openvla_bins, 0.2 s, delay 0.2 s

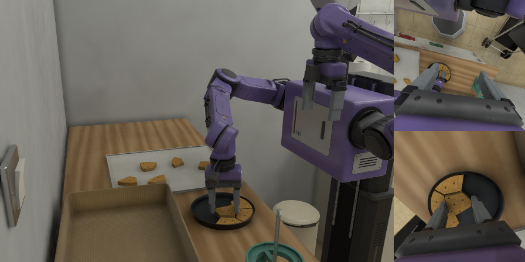R 78 213 1052, 6 95 30, -99 2 15, 56. L 309 -52 948, -1 95 32, 34 30 -89, 94. Base. Camera 566, 1 -95 -32

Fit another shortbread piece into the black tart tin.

128 128 128 128 128 128 145 128 128 128 128 128 128 255 128 128 128
